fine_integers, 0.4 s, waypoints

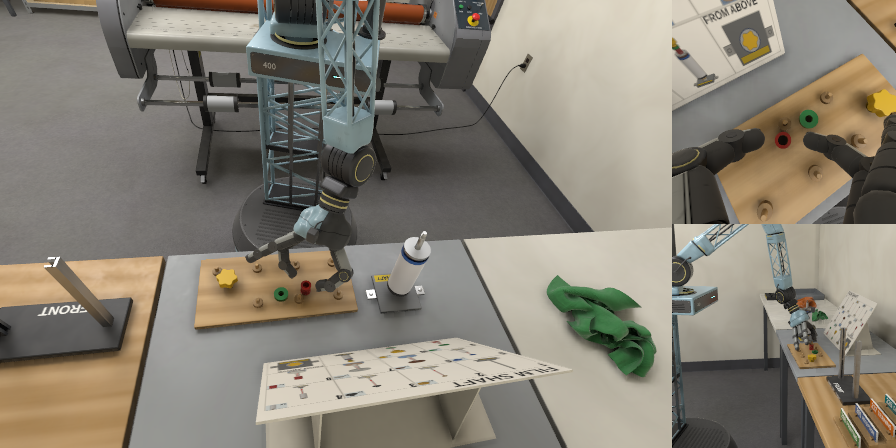R 692 149 58, 53 -18 -83, -30 -95 1, 47, tips 0 -36 158, 30 125 157, 0 34 161, -30 124 157. Base. Camera 1073 194 701, -66 0 -75, -13 99 11
69193,14894,5800,28795,-4457,8844,4679,0,-3594,15844,3034,12469,15680,0,3416,16058,-3034,12423,15720,0,0,0

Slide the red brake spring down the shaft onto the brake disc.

69197,14966,2472,28830,-4430,8827,4156,0,-3359,15787,3034,12450,15723,0,3094,16012,-3034,12523,15720,12,0,-3
